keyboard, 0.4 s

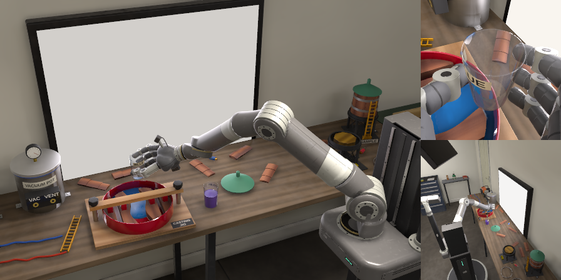R -273 1074 1600, -89 42 17, 16 -6 99, 49, tips 0 -37 176, 30 33 178, 0 35 178, -30 34 178. Base. Camera 1226, 0 51 86, 100 -1 0

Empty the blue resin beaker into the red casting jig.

> d72 r12 w35 k3 e7 x15
